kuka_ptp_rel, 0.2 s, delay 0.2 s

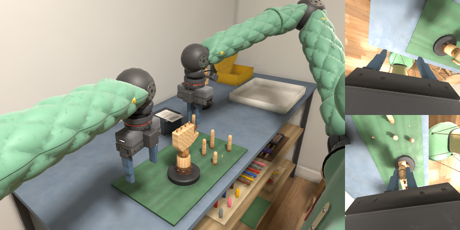R joints -34 132 53 129 -58 77 -18, 547 -194 205, 0 0 -100, -99 11 0, 19. L joints 124 44 -100 128 -63 87 -98, 534 103 206, 0 0 -100, 0 -100 0, 81. Torso joints 456. Camera 180 493 603, 50 -75 -44, -84 -54 -3

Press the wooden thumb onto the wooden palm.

R: PTP_REL {A1 -0.14, A2 0.02, A3 -0.18, A4 0.27, A5 -0.28, A6 -0.34, A7 0.20}
R: GRIP(0.0)
